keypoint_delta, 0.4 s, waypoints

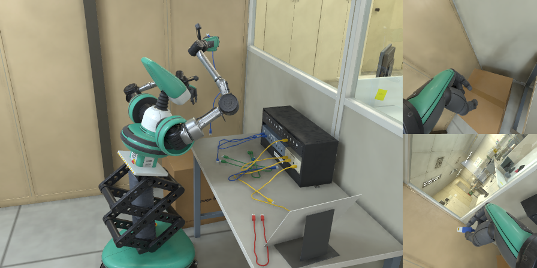R 45 358 2071, -16 1 99, 99 -2 16, 2, tips 10 34 124, 16 57 126, 6 45 63, -10 43 56, -22 42 51. L -43 815 2335, 21 98 -8, -35 0 -94, 14, tips 15 -27 124, 15 -68 126, 6 -43 74, -10 -40 66, -21 -39 59. Base. Camera 1776, 0 41 91, 100 0 0

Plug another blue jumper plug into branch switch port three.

R500500500504500501495500499t504513496i502488496r500500500l500500501 L500500500502500504498500496t500500500i500500500m500500500r500500500l500500500 B501499501
